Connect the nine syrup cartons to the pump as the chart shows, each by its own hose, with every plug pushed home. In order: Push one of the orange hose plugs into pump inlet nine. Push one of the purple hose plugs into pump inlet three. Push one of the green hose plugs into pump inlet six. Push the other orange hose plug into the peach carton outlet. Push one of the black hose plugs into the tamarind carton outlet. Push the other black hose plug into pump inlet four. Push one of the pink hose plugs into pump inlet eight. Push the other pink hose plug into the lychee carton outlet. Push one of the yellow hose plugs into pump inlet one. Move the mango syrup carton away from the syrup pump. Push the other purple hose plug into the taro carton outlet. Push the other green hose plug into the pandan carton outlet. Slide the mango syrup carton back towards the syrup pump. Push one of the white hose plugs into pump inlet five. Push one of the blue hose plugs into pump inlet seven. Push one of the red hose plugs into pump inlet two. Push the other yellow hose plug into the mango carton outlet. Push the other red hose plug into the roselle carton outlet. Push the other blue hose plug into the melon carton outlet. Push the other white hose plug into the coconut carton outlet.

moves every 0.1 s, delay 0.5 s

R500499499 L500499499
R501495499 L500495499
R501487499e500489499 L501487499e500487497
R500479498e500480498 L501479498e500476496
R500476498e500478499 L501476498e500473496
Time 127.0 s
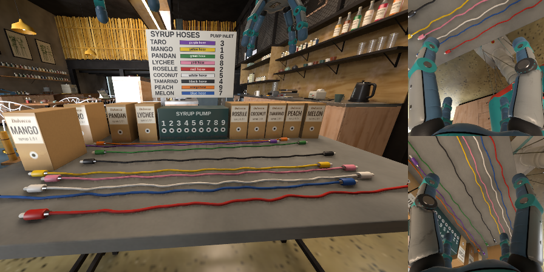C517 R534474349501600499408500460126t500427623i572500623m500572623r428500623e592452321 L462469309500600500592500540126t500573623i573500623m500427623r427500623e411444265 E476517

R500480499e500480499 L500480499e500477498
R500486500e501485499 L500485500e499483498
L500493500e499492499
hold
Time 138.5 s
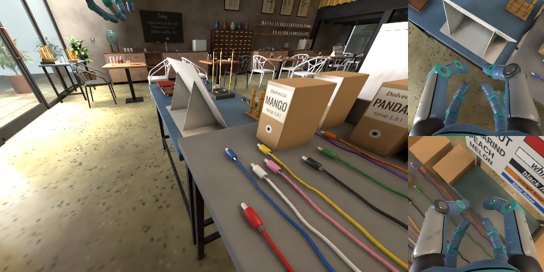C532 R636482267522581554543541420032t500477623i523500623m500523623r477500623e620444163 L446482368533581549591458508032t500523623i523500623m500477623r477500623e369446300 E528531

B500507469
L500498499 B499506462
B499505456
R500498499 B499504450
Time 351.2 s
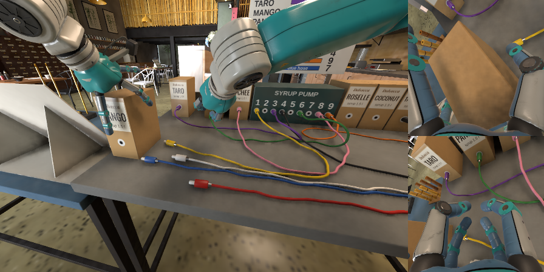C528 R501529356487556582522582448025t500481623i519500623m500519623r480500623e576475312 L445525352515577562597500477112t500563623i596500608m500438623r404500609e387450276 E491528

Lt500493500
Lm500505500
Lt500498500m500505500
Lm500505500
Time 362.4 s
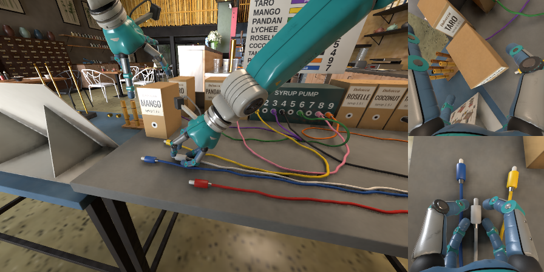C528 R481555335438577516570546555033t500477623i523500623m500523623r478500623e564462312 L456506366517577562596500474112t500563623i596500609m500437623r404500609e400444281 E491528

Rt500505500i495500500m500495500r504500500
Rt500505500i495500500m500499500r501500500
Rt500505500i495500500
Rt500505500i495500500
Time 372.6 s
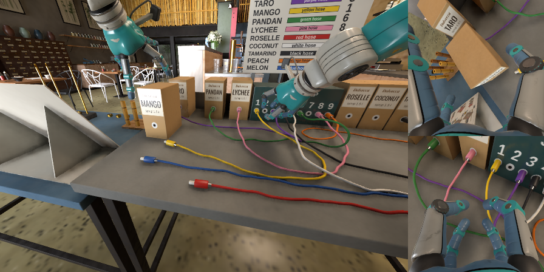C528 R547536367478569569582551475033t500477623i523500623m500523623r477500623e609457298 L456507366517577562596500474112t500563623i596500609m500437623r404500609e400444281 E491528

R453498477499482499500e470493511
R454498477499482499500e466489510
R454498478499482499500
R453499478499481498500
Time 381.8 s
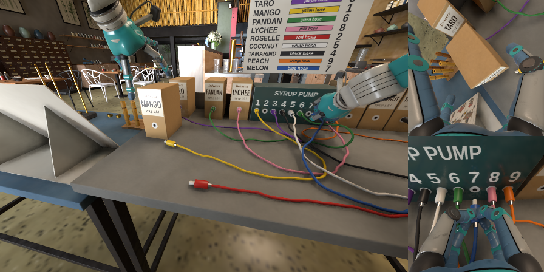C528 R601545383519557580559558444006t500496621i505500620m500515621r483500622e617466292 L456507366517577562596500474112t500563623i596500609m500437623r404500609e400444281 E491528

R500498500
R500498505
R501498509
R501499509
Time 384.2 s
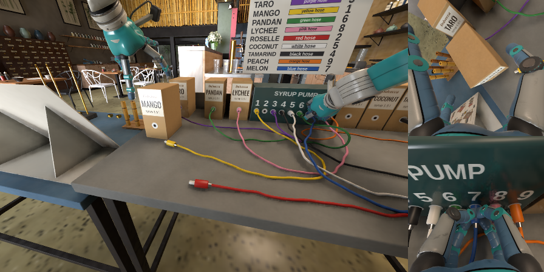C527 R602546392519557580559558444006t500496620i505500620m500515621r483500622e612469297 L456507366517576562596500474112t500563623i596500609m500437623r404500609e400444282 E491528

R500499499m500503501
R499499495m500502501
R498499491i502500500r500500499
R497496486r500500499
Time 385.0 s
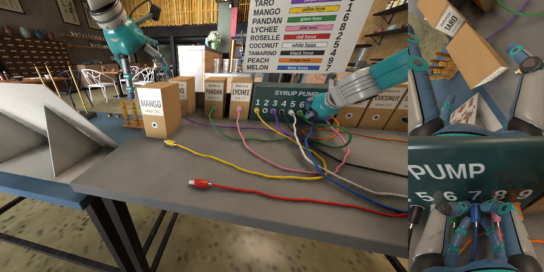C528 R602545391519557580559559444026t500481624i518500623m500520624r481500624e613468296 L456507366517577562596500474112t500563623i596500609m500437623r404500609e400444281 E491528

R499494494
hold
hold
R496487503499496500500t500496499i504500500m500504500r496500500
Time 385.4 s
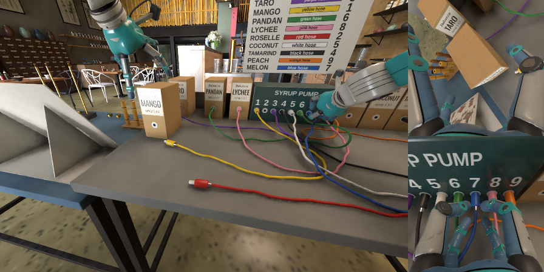C528 R600540381519557580559559444025t500481624i519500623m500519623r481500623e619463291 L456506366517577562596500474112t500563623i596500609m500437623r404500609e400444281 E491528

R490476507499491500500e499484498
R482473505498486500500t500497500
R475476499497483500500
R469482489497482499500e505490492
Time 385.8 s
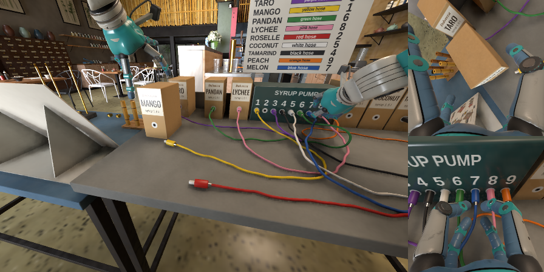C528 R599539379519557580559559444025t500481624i519500623m500519623r480500623e620462290 L456507366517577562596500474112t500563623i596500609m500437623r404500609e400444281 E491528

R463488481498482499500e506495492
R460494475497483500500e507499492
R458497472497482500500e505498494
R458498471497482499500e502497497
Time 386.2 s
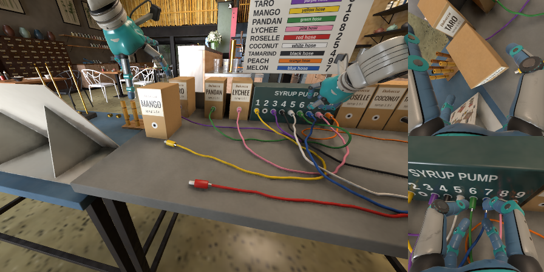C528 R592530381504559580568557455033t500477623i523500623m500523623r477500623e620455288 L456507366517577562596500474112t500563623i596500609m500437623r404500609e400444281 E491528

R458498471498482499500e501500499
R458498470498482499500
R459498469497482499500
R459498468497482499500
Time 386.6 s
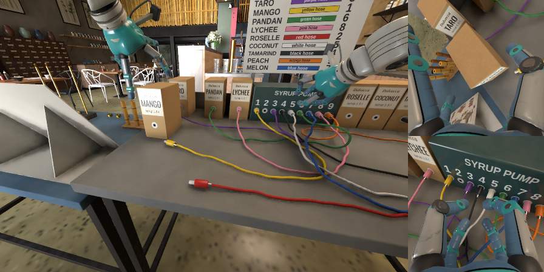C528 R574527372483563576579555472033t500477623i523500623m500523623r477500623e622454285 L456507366517577562596500474112t500563623i596500609m500437623r404500609e400444281 E491528

R459498468497482499500
R460498468498483498500
R460498467498482498500
R460498466498482498500
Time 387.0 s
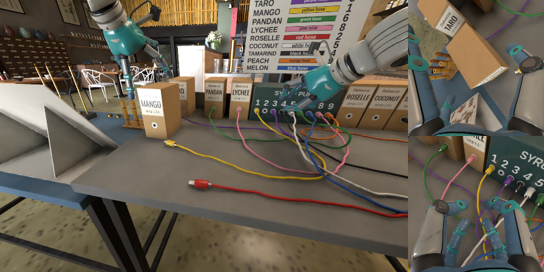C528 R557527360467566568584553490033t500477623i523500623m500523623r477500623e622453285 L456507366517577562596500474112t500563623i596500609m500437623r404500609e400444281 E491528

R460498467498482498500
R462501467498482498500
R464505467498482498500
R468511467498483498500
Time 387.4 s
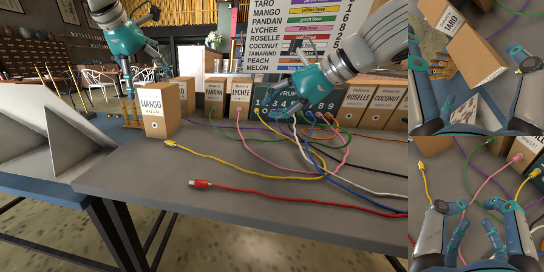C528 R539527346452569555586551511033t500477623i523500623m500523623r477500623e619451288 L456507366517577562596500474112t500563623i596500609m500437623r404500609e400444281 E491528

R472518468498483498500
R476525468499482498500
R480529470499483497500
R485527474499485497500
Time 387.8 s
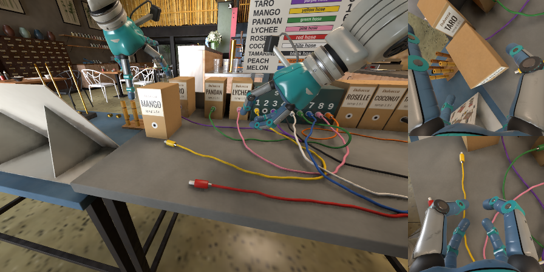C528 R522528331442572538581549532033t500477623i523500623m500523623r477500623e612449293 L456507366517577562596500474112t500563623i596500609m500437623r404500609e400444281 E491528

R489521479500488498500e488520509
R494511488500494500500e497516504
Re499507501
R500499499500500500500
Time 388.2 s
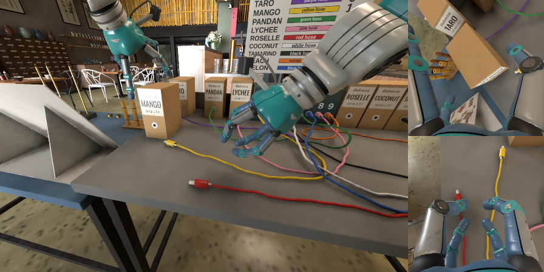C528 R510538317437575520572547552033t500477623i523500623m500523623r477500623e602453301 L456507366517577562596500474112t500563623i596500609m500437623r404500609e400444281 E491528

hold
R499499500
R491504501
R482509501
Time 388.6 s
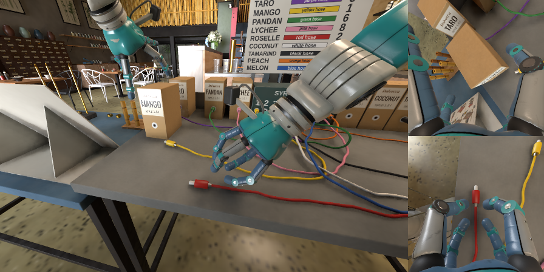C528 R505546310436576510565546561033t500477623i523500623m500523623r477500623e597460305 L456507366517577562596500474112t500563623i596500609m500437623r404500609e400444281 E491528

R479511501500501500500
R481511502
R487510501
R494510500
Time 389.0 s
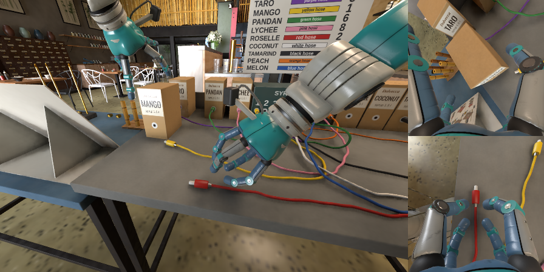C528 R505546310436576510565546561033t500477623i523500623m500523623r477500623e596460305 L456507366517577562596500474112t500563623i596500609m500437623r404500609e400444281 E491528

R498510499
R500509500
R500505499
R500501499
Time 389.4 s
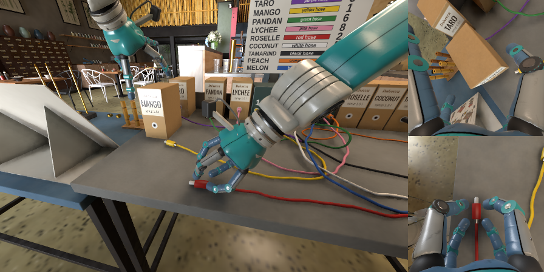C528 R496552311437577511565546560033t500477623i523500623m500523623r477500623e588469309 L456507366517577562596500474112t500563623i596500609m500437623r404500609e400444281 E491528

Rm500501501r499500501
hold
Rm500502501r498500501
hold
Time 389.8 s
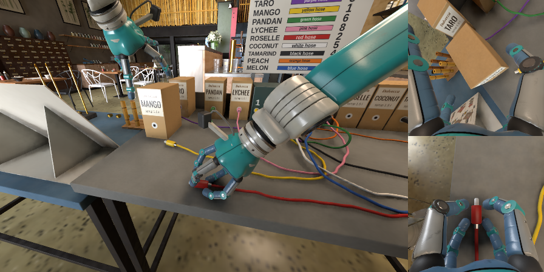C528 R495556311436576511565546560032t500477623i523500623m500522622r478500622e588473309 L456507366517577562596500474112t500563623i596500609m500437623r404500609e400444281 E491528

Rt500506500i495500500m500497501r503500501
hold
Rt500506500i495500500m500496501r504500501
Rt500506500i495500500m500501500r499500500
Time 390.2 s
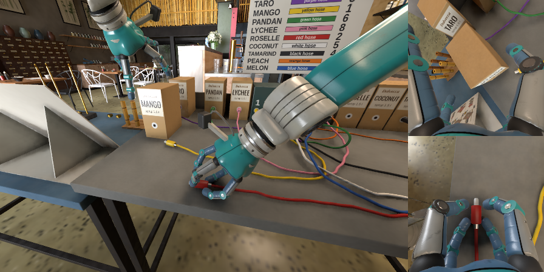C528 R495556311436576511565546560032t500477623i523500623m500522623r478500622e588473309 L456507366517577562596500474112t500563623i596500609m500437623r404500609e400444282 E491528

Rt500506500i495500500
Rt500506500i495500500
Rt500506500i495500500
Rt500506500i495500500
Rt500501500i495500500
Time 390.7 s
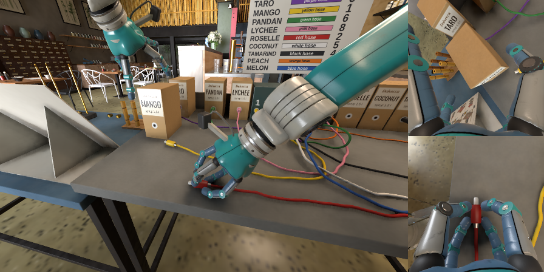C528 R495556311437576511565546560023t500483623i518500623m500519624r481500624e588473309 L456507366517577562596500474112t500563623i596500609m500437623r404500609e400444282 E491528

Rt500500499i494500499
R501498500t500503498i498500499m500499500r501500500
R501495499t500515492i482500489m500483492r517500492
R501489499t500525482i469500474m500467478r533500478
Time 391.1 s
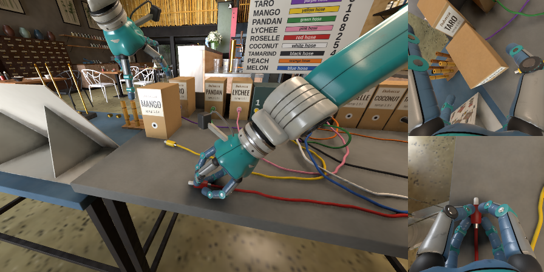C528 R495556311436576511565546561016t500490624i513500623m500520623r480500623e588473309 L456507366517577562596500474112t500563623i596500609m500437623r404500609e400444281 E491528

R500482499t500529475i463500462m500461467r539500467
R500477499t500522482i469500472m500467475r532500476
R500473499t500518487i473500478m500471481r527500482
R500477499
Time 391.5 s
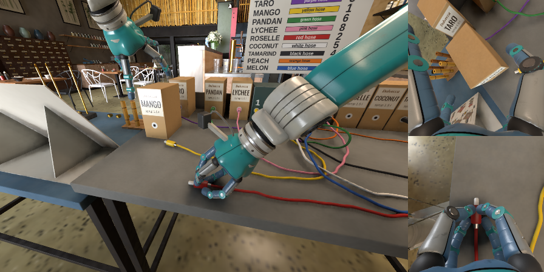C528 R495556311436576511565546560015t500492623i509500623m500520623r480500623e588472309 L456507366517577562596500474112t500563623i596500609m500437623r404500609e400444281 E491528

R500488499
Rm500471480
hold
hold
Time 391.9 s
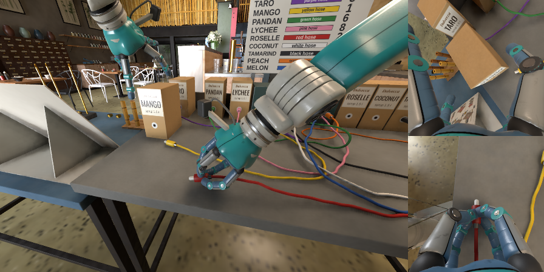C528 R495550311437576511565546560006t500498620i506500621m500517622r484500621e588467309 L456507366517577562596500474112t500563623i596500609m500437623r404500609e400444281 E491528

hold
hold
hold
Rr526501482
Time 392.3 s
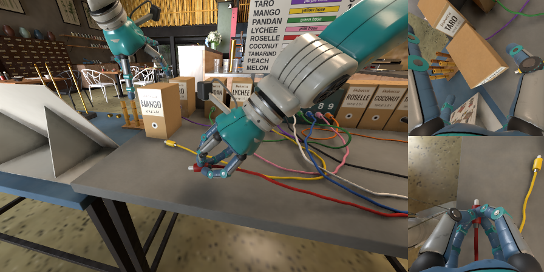C528 R495544311437576511565546560007t500497621i506500621m500517622r484500621e589462308 L456507366517577562596500474112t500563623i596500609m500437623r404500609e400444281 E491528

R501497501500501500500r526501482
R504491508500505501500
R508485516501509501500m501471480e512495495
R511480522501513502500m501471480r526501483e516493493
R513476527501516503500m501471480r526501483e518492492
R515477530501517503500m501471480r526501483e517494492
R518482530501517502500m501471480r526501483e517498492
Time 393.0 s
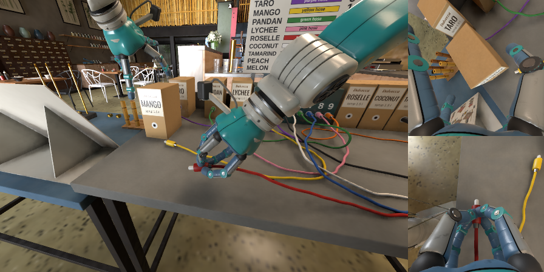C528 R496544312437576512566546559007t500497621i506500621m500517622r484500621e590461308 L456507366517577562596500474112t500563623i596500609m500437623r404500609e400444281 E491528

R520487531502517502500m501471480r526501483e515502493
R521490532502517502500m501471480r526501483
R523494532502517502500m501471480r526501483
R525498531502517502500m501471480r526501483
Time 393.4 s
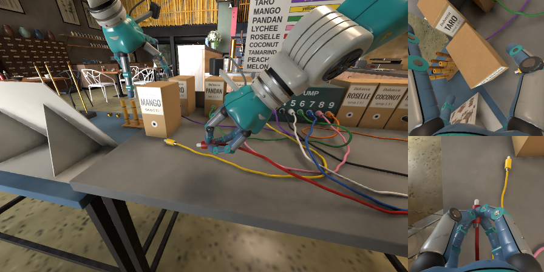C528 R500535322437574524574547547007t500497621i506500621m500517622r484500621e595458305 L456506366517577562597500474112t500563623i596500609m500437623r404500609e400443281 E491528

R525498532503517502500m501471480r526501483
R525498532503517502500m501471480r526501483
R525498532502517502500m501471480r526502483e506505497
R526499532502517502500m501471480r526502483e502505499
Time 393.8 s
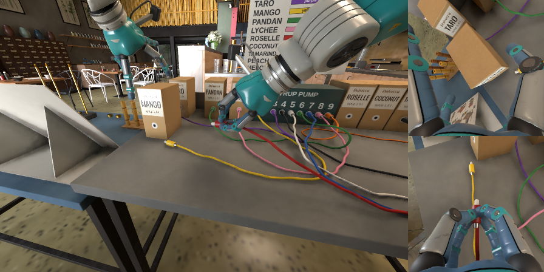C528 R510530338445571543583549525007t500497621i506500621m500517622r484500621e603460302 L456507366517577562596500474112t500563623i596500609m500437623r404500609e400444281 E491528

R526499531503517502500m501471480r526502483e503507499
R526498531503516502500m501471480r526502483
R526499530503516501500m502470480r526502483
R527499530503517500500m502470480r526502483
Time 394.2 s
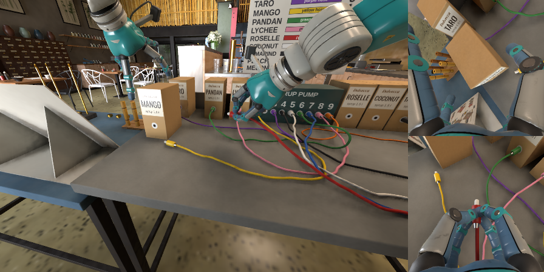C528 R520530351454568557586551508006t500498621i506500621m500517622r484500621e607463300 L456507366517577562596500474112t500563623i596500609m500437623r404500609e400444281 E491528

R527499530503517501500m502470480r526502483
R527498530503517501500m502470480r526502483e494504504
R527499529503517501500m502470480r526502483
R526499528503517500500m502470480r526502483
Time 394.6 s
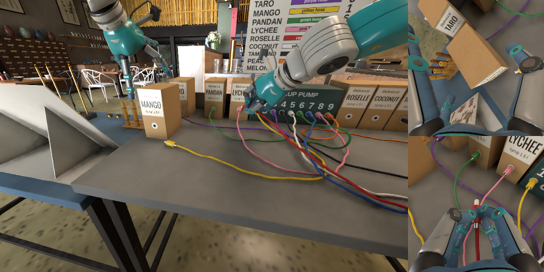C528 R531530365468565569583554488006t500498621i506500621m500517622r484500621e608466299 L456507366517577562596500474112t500563623i596500609m500437623r404500609e400444281 E491528

R524507520503517500500m502470480r526502483
R520514510503517500500m502470480r526502483
R515523503502515500500m502470479r526502483
R511527501502512500500m502470479r526502483
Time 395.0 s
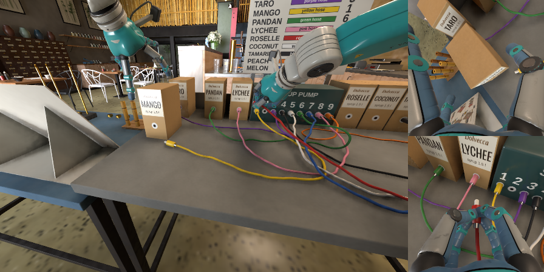C528 R545530381488561578576556468006t500498621i506500621m500517622r484500621e606469301 L456507366517577562596500474112t500563623i596500609m500437623r404500609e400444281 E491528

R508525507502507500500m502470479r526502483
R505518513m502470479r526502483
R503509510m502470479r526503483
Rm500471480r527500481
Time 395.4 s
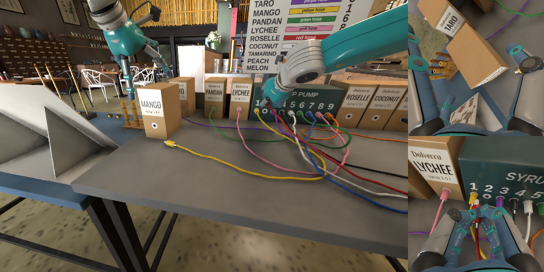C528 R555534388506558581567557453006t500498620i506500621m500517622r484500621e603474303 L456507366517577562596500474112t500563623i596500609m500437623r404500609e400444281 E491528

hold
hold
hold
hold
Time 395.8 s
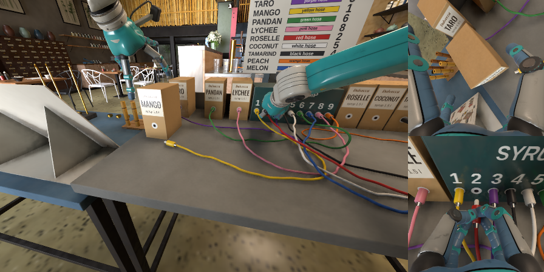C528 R559545392516556581561559447006t500498620i506500621m500517622r484500621e598482304 L456507366517577562596500474112t500563623i596500609m500437623r404500609e400444281 E491528

R500497505498501500500e493495504
R501497510497501501500
R501497510497500501500
R501498507
R501497506
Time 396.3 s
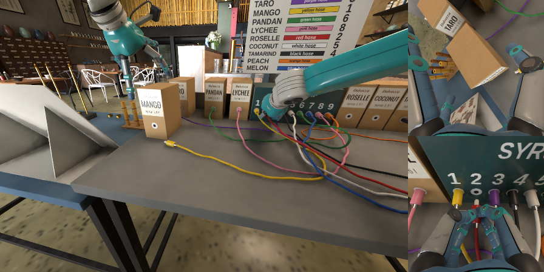C528 R559546393516556581562559447006t500498620i506500621m500517622r484500621e598483304 L456507366517577562596500474112t500563623i596500609m500437623r404500609e400444281 E491528

R501498505
R501498503
hold
Rt500520484i470500473m500468476r530500477
